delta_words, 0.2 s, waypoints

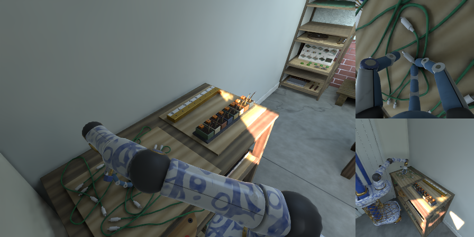R -201 662 430, 39 90 -19, -80 43 42, 27, tips 0 -43 147, 8 5 147, -10 5 147. Base. Camera 1537, -2 63 78, 100 3 0

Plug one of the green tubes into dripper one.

R right 1 down 1 tipnear 4 tipright 7 close 1t500500500i500499500m501500500 B500500500
